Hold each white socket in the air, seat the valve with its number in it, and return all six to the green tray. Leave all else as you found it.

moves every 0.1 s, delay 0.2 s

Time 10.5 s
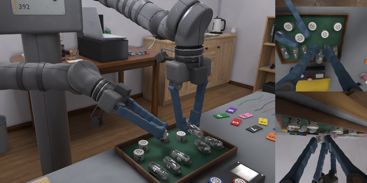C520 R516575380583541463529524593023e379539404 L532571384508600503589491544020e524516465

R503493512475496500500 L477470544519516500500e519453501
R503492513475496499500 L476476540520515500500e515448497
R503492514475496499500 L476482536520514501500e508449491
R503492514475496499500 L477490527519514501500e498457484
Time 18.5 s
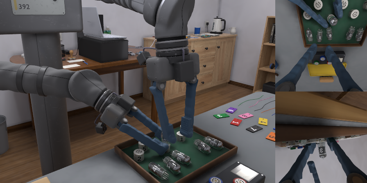C520 R518583378582550473531500595034e383535402 L522566359512599488589495545025e516499450

hold
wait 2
R495495501 L500502500
R491490503500501500495 L500504499499499500500
R484484507 L500507498
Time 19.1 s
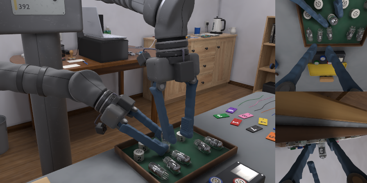C520 R519584378582550473531500595034e383535402 L522567359512598487589495545025e517499450

R481479513 L500508498498498500500
R483474524500502500500e480509499 L501510497497498500500
R491471535500504499500e491513508 L501512497496498500500
R509474541500506500500e513514519 L501513496496498500500
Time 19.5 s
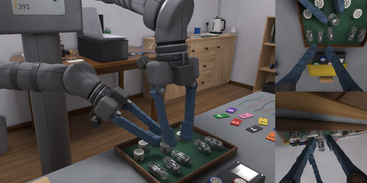C520 R514578381582550472532500595029e378536401 L522569358512598486589496546025e516500451

R527478539500508500500e533512527 L501514496496498500500
R540489528500508500500e547506531 L500515496496498500500
R545500515500507500500e550499530 L501514496496498500500
R540510501500506500500e544495525 L501513497496498500500
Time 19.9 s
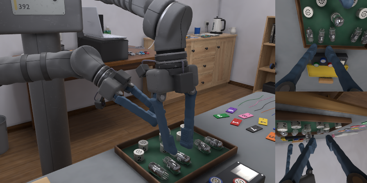C520 R517571393580550467538500593029e379540405 L522573357512598482587498549025e517503452

R532516492500505500500e535493520 L500511498496498500500
R522518488e524494514 L500510499
R514518488500503499500e516496509 L500508499
R507513492e508498505
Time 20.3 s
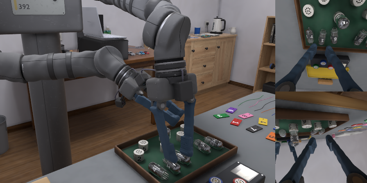C520 R529573393578550462544500590029e394539413 L522577356513597479586500551025e517505453

Re504499503 L500503500
R501502498500500500500
hold
hold
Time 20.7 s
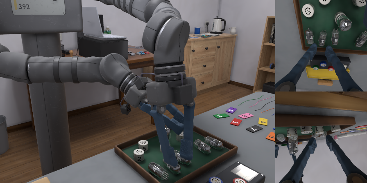C520 R532577391577550461546500589029e398538416 L522579356513597478586500551025e517506453

R500500500
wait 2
R500504500 L500504500
R500508500 L500508500
R500510500 L500510500500499500500
R500510500 L500510500
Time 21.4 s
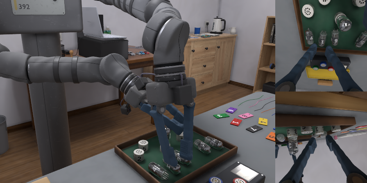C520 R532577391577550461545500589029e398538415 L522579356513597478586500551025e517506453

R499510500 L499509500
R500509500 L499509500
R500508500 L500508500
R500507500 L500507500
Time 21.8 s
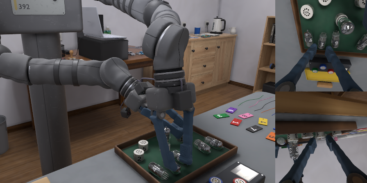C520 R532580391577550461545500589029e398539417 L522582356513597478586500552025e516508453

R500506500 L500505500
R500504500 L499506499
R500502500
hold
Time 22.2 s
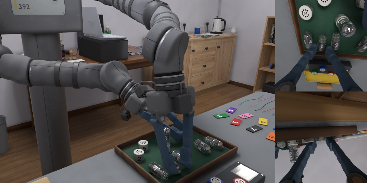C520 R532583391577550461545500589029e398539417 L522584356513597478586500552025e516509453

hold
R500500500499500500471 L501500500500500500475
hold
R500501500
